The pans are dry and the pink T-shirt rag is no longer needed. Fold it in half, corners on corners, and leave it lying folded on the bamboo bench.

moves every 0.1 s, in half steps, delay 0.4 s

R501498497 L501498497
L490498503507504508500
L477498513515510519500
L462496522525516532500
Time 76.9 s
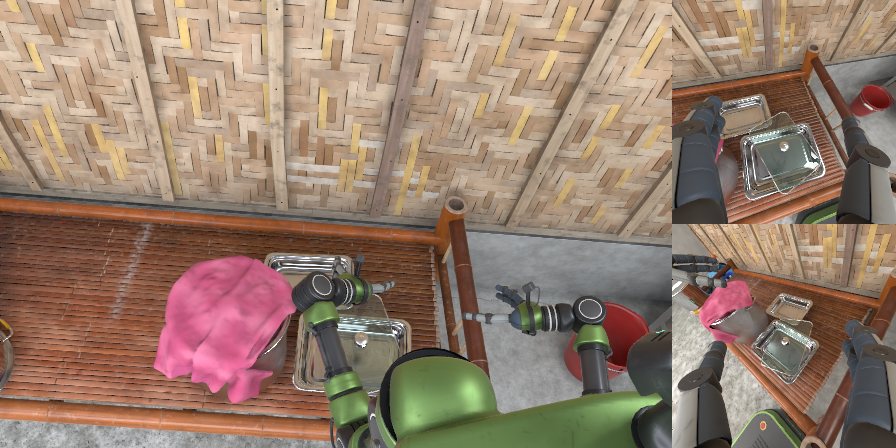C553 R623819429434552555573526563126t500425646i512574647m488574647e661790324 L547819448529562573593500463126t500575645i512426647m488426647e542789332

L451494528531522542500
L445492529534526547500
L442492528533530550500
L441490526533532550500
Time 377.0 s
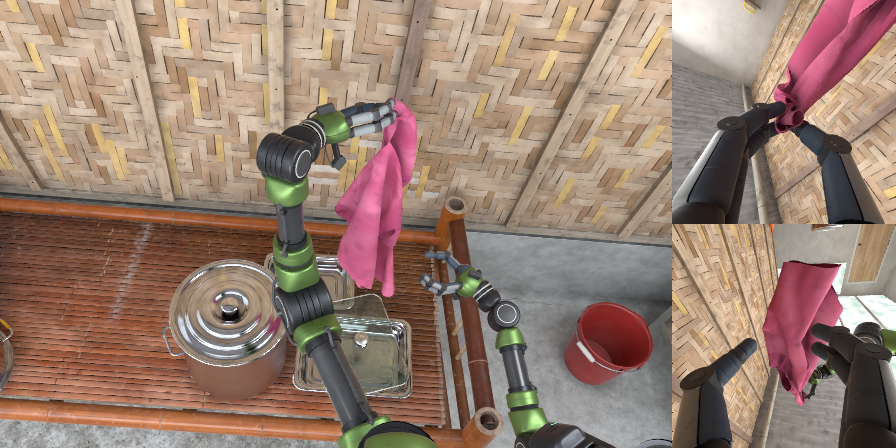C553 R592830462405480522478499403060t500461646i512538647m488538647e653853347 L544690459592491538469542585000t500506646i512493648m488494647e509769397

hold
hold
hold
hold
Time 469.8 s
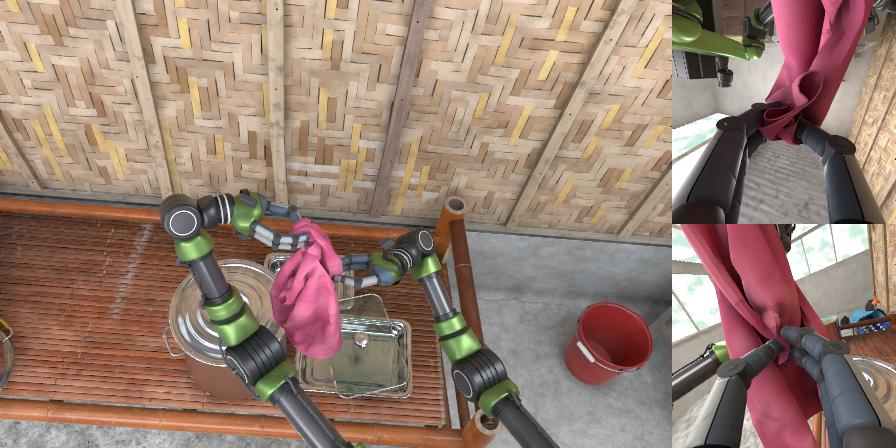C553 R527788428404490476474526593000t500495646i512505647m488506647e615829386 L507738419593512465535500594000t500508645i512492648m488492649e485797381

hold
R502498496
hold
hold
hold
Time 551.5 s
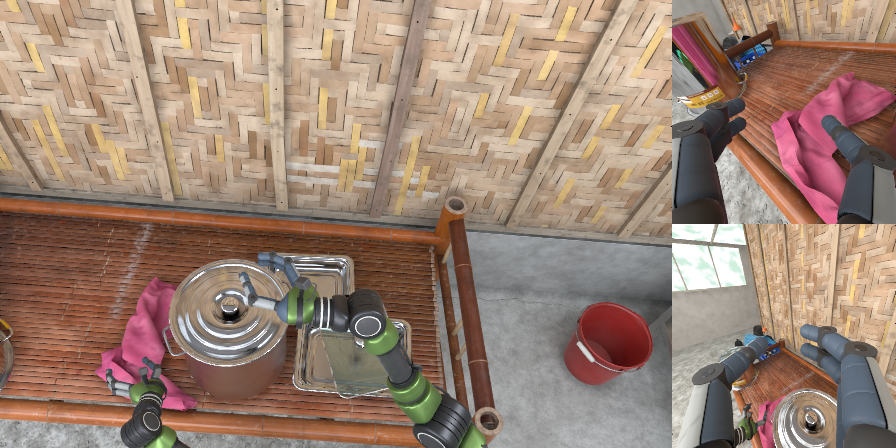C553 R484753407422496563563500578035t500473646i512526647m488526646e587819353 L389896416435535567575523561084t500551646i512450646m488450647e480917339

L472494520514484485500
L485494513508490491500
hold
L500496500
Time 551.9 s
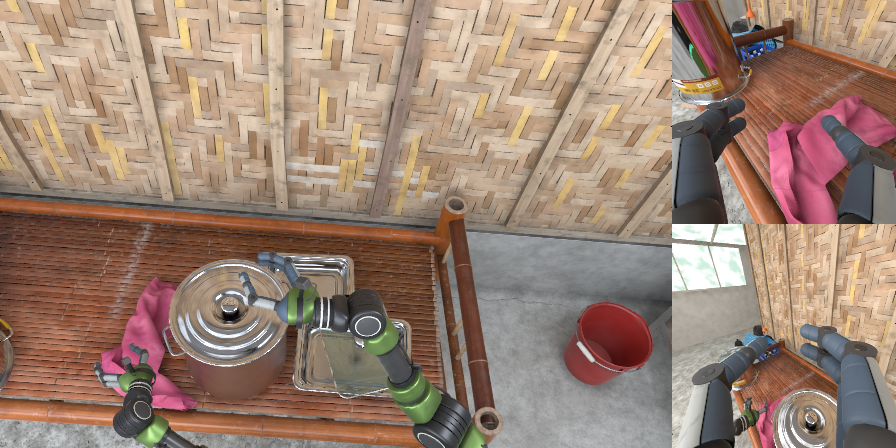C553 R484753407422496563563500578035t500473646i512526647m488526646e587819353 L382894421432537563570507571084t500551646i512450646m488450647e478912343

hold
hold
hold
hold
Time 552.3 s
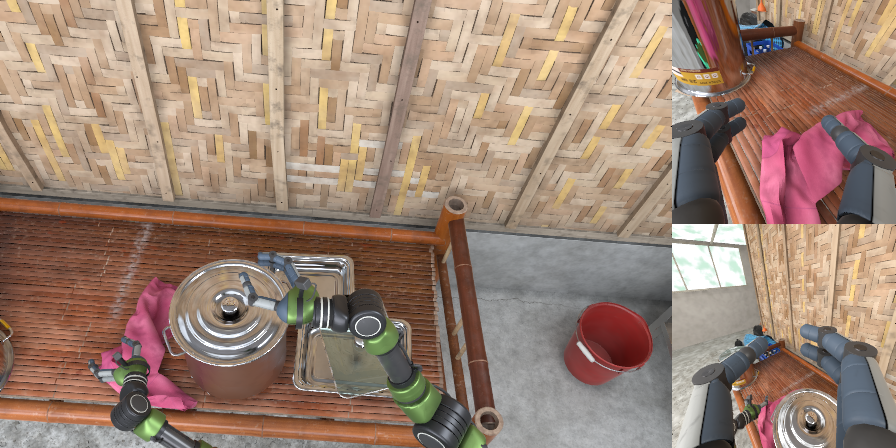C553 R484753407422496563563500578035t500473646i512526647m488526646e587819353 L379894423430538561566500575084t500551646i512450646m488450647e477910344

R502508496e502504499 L501506497e500510500
R502524496e502520499 L502522499e500524500
R503544498e500542500 L502542499e500542500
R503558498e497560502 L502556499e502554499
R503564498e495568503 L502562499e502558499
R502560496e497564502 L501558497e502558499
R502556496e500554500 L501552497e500554500
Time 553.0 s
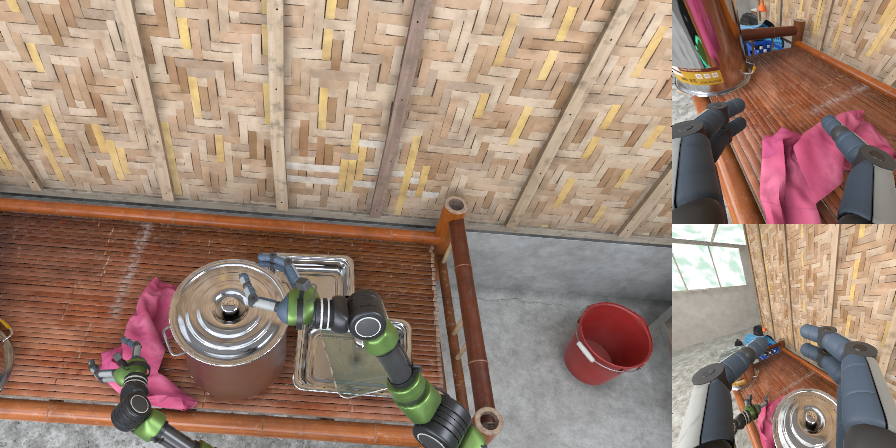C553 R484756407422496563563500578035t500473646i512526647m488526646e587823353 L379897423430537561566500575084t500551646i512450646m488450647e477914344

R504548495e503546498 L501548497e498552501
R504540495e509530495 L502538499e497548502
L502522499
R502510496
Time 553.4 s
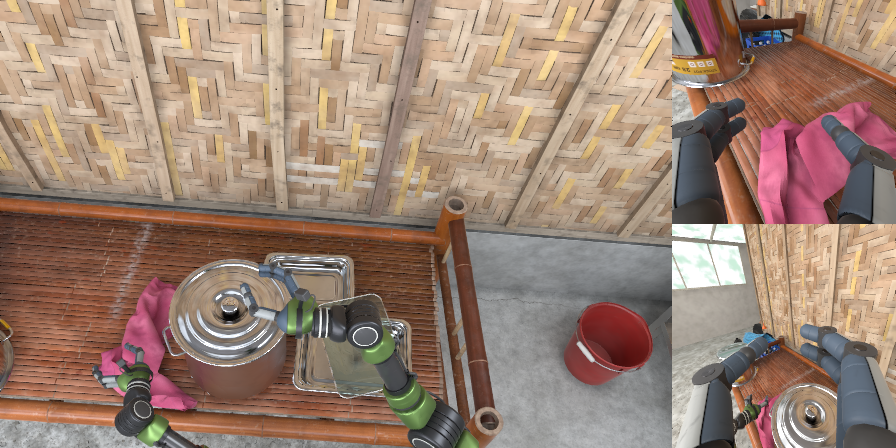C553 R484767407422496563563500578035t500473646i512526647m488526646e587834354 L379908423430537561566500575084t500551646i512450646m488450647e477924344

hold
hold
hold
R503500498
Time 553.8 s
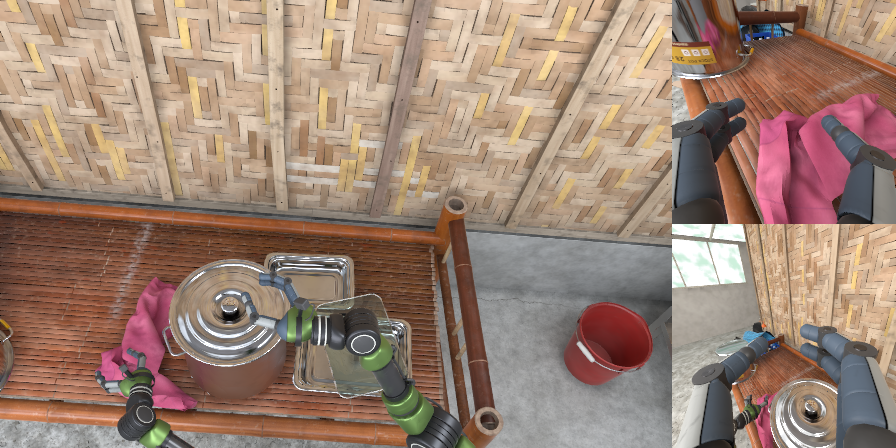C553 R484772407422496563563500578035t500473646i512526647m488526646e588839353 L379913423430537561566500575084t500551646i512450646m488450647e477930344

Lt500498500i500503500m500502500
L500502496498498497500t500489500i500511500m500511500
L495508491492496491500t500488500i500512500m500512500
L491512489490496487500t500488500i500512500m500512500
